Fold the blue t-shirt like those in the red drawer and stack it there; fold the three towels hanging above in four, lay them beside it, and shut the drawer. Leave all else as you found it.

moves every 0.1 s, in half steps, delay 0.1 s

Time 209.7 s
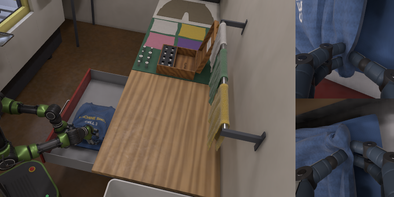C545 R450841490542588523478534409002t500496642i512515646m488516645e353779414 L407841503538583541483550415003t500513643i512493646m488493646e303779502

R496498489494500500500 L495498490493500502500
R496496486492502501500 L494498485490500502500
R496498483490502499500 L493498484489500504500
R496498483490502499500 L494498482486500504500
R497498482490500499500 L494498482486500504500
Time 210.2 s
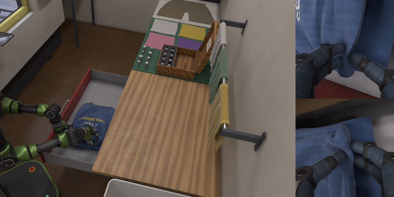C545 R449841488542589518477530407002t500496642i512515646m488516645e352779414 L406841500537586536482545412003t500513643i512493646m488493646e303779502

R496496483492500501500 L496498483489500504500
R497496485493500502500 L495498488490500502500
R496498489494500500500 L495500490492500504500
R498498493 L495500493
hold
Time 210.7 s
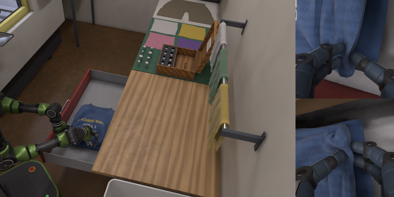C545 R449841485542590514477525406002t500496642i512515646m488516645e351779413 L405841497535589530481538410003t500513643i512493646m488493646e303779502

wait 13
Rt500517491i500483493m500484494 Li500516492m500516492
Rt500506496i500491496m500492497 Lt500490496i500506496m500506496
Rt500487502i500505499m500504500 Lt500506501i500489500m500489500
Rt500475503i500513500m500512501 Lt500516502i500479501m500479501
Rt500473503i500516501m500514501 Lt500518502i500477501m500478501
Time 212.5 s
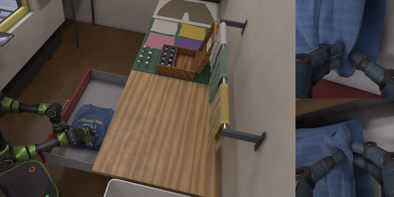C545 R449841485542590513477524406008t500491643i512516645m488517645e351779413 L405841497534589529480537409010t500515643i512489645m488489645e303778502

Rt500481501i500512501 Lt500514502m500480501
Rt500493501i500505501m500505501 Lt500505501i500493500m500486500
Rt500499500 Lm500496500
Lm500502500
Lm500505500
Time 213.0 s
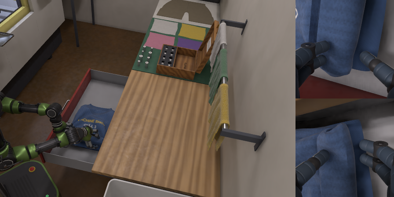C545 R449841485542590513477524406043t500469646i512529647m488530647e351779413 L405841497534589529481537409046t500531646i512470646m488466646e303778502

hold
hold
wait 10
R498498499497500500500 L498500499497498500500
R500500500 L500500500496498502500
R499500502494500500500 L499500502492498504500
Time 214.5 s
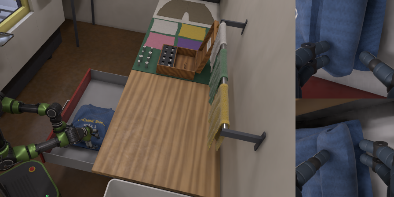C545 R449841484542590513477524406043t500470645i512529647m488530647e351779413 L405841497534589529481537409043t500531646i512470646m488471646e303778502

R497502500493500502500 L499502502490498505500
R497500500490500502500 L497502500489498507500
R498500499490500502500 L498502499486500507500
R498500499490500502500 L500502500485498508500
R498502499489500504500 L500502500485498508500
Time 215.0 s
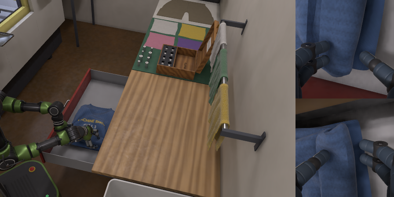C545 R449841485541591508477519405043t500470645i512529647m488530647e352779414 L405842497530592523481530407043t500531646i512470646m488471646e305778503

R498502499489500504500 L500502500485498508500
R498500499489500504500 L498502499485498508500
R498500496489500501500 L498500496486498507500m500501501
R496500492489500501500 L495500490486500507500
R496502486490500502500 L493502486486500507500
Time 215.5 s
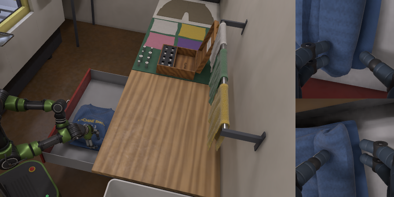C545 R449842484539592501477511403043t500470645i512529647m488530647e355780415 L405842496524596514481519404043t500531646i512470646m488470646e309777504

R496500481490500502500 L493502484488500505500
R495500478490500502500 L493502481488500505500
R495500478 L491502479489500504500
R495500478493500502500 L492502478490500505500m500502499
R495500478493500502500 L492502478490498505500m500503499
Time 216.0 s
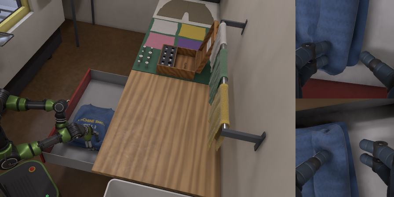C545 R448842480537593495476504403043t500470645i512529647m488530647e354780415 L404843493520598505480509402044t500531646i512470646m488470647e310777504

R494500479 L492502478492498504500
R494500479494500500500 L492502478493500502500
R494500479497500500500 L492502478494500500500
R496500481 L492500478494500500500
R496500481 L492500478i500501501
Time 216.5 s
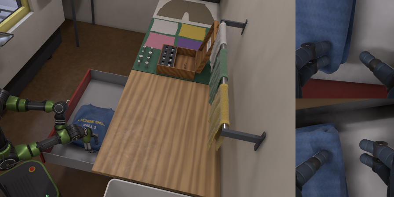C545 R447843475536593491477500403043t500469645i512529647m488530647e353780414 L403843488518598500480503402043t500531646i512470646m488471646e310777504

R496500481 L492500478
R496500481 L494502479497500500500i500501500
R494500482 L494502482
R496500486 L494502485497500500500m500501500
R496500489 L495500488497500500500
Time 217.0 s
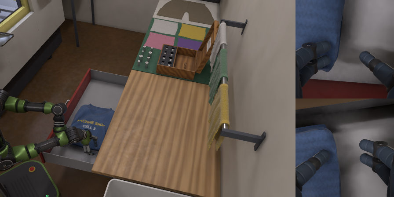C545 R447843471536593491477500403043t500469645i512529647m488530647e350779413 L402843484517598498480502402042t500531646i512471647m488471646e310777503

hold
hold
R498498499
hold
Lm500500501
Lm500499500
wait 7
R498496499 L498498499
R497484497 L495486496503500500500m500501500
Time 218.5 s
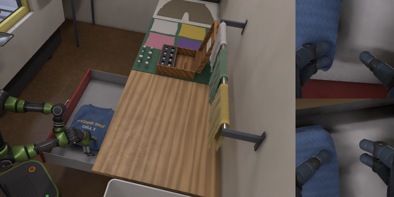C545 R447843470536593491477500403043t500469645i512529647m488530647e350779413 L401843482517598497480501402043t500531646i512471647m488471646e309777503

R494470495 L495470493507502498500
R492450491503500500500 L491450489512504495500
R490436484504500501500 L488434490518508491500m500500501
R489422475509500502500 L481422489523512488500m500499500
R487414466513500503500 L475416489527518486500
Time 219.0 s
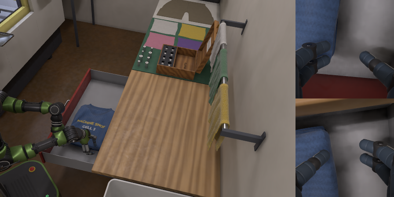C545 R446838470536593492477501403043t500469645i512529647m488530647e348779412 L400838481519598501479505402042t500531646i512471647m488471646e307778502

R485412459516500503500 L471412491529522485500
R485412453517500504500 L472412492530524483500
R486416452517500504500 L477416496531524482500
R489420451517502504500 L486420498533522483500
R492424451515502504500 L494424508534522484500
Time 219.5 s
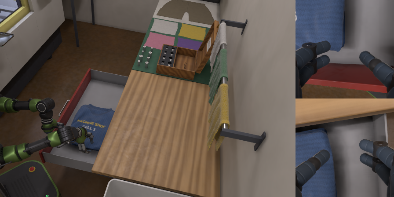C545 R443819461534594503476511404043t500469645i512529647m488530647e340778411 L396819480532593518466529411043t500531646i512471647m488471646e300779501

R494426451513504506500 L499428517537520484500
R499430449513504506500 L503432531537520484500
R500434450513504506500 L505436541537520484500
R502440452510504506500 L507442548536518486500
R502448454510504506500 L507450550533516486500
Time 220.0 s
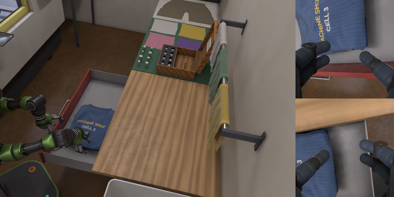C545 R442805452531594512474520406043t500469645i512529647m488530647e338778416 L396805484545583533459552425043t500530646i512471647m488471646e299779500

R503458463509504505500 L505460546527514489500
R502468470 L506470539521510491500
R500480482503502503500 L502482525515506494500
L500490513
R498496496
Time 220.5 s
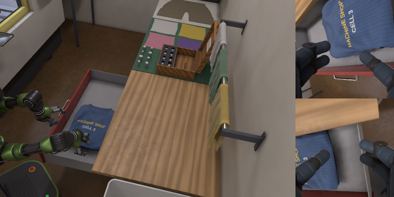C545 R443795444528594517471526408043t500469645i512529647m488530647e342778419 L398796494556570544457570443043t500530646i512471647m488470646e298779500

L497498500500500500500
hold
hold
hold
B501500498
B506501491
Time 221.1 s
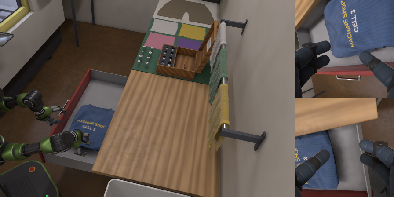C545 R443795443527595518470526408043t500469645i512529647m488530647e342778419 L398795494557569544457571444043t500530646i512471647m488470646e298779500

B513503480
B520504469
B526505460
B532506451
B537507443
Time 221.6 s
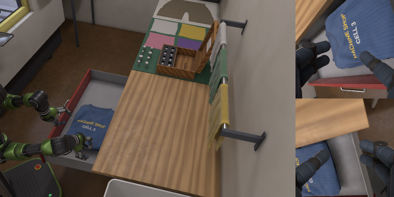C545 R448795436529595515461526412043t500469645i512529647m488530647e345778422 L408795492561569538452571449043t500530646i512471647m488470646e308779507

B541507436
B544507430
B547508426
B549508423
L500500500 B551508421
